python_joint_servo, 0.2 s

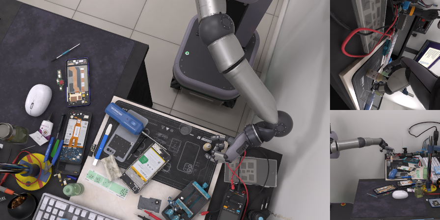R joints 91 -22 64 43 50 98 -131, 582 68 53, 3 -82 -58, 100 0 6, 26, tips 13 12 105, 13 66 106, 6 36 62, -8 34 55. Torso joints 623. Camera 718 -20 912, -22 -9 -97, -35 94 -1
arm.servo_j([1.581, -0.381, 1.122, 0.749, 0.865, 1.711, -2.288])
arm.gripper.move(0.026)
arm.move_thumb(0.013, 0.012, 0.105)
arm.move_index(0.013, 0.066, 0.106)
arm.move_middle(0.006, 0.036, 0.062)
arm.move_ring(-0.008, 0.034, 0.055)
torso.move(0.623)

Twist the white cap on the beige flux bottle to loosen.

arm.servo_j([1.668, -0.388, 1.170, 0.754, 0.900, 1.742, -2.338])
arm.gripper.move(0.040)
arm.move_thumb(0.013, 0.003, 0.105)
arm.move_index(0.013, 0.075, 0.106)
arm.move_middle(0.006, 0.037, 0.061)
arm.move_ring(-0.009, 0.034, 0.055)
